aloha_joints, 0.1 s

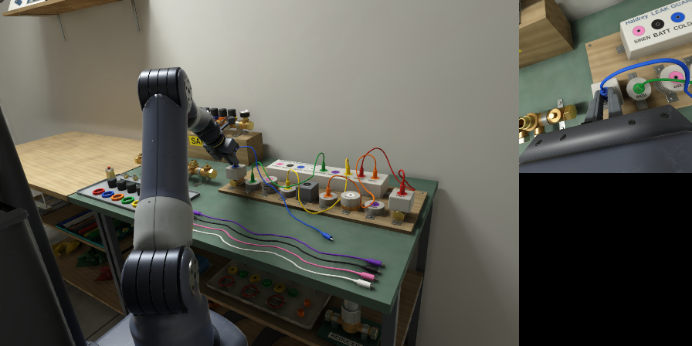R joints -32 42 66 -28 42 49, 648 285 965, 61 0 -79, -1 -100 -1, 11. Torso joints 431. Base. Camera -235 -432 1362, 77 53 -37, 54 -84 -8
[-0.561, 0.736, 1.150, -0.496, 0.741, 0.854, 0.10, 0.431, 0.000, 0.000, 0.000]

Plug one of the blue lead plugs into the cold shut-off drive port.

[-0.560, 0.739, 1.139, -0.485, 0.754, 0.841, 0.00, 0.431, 0.000, 0.000, 0.000]
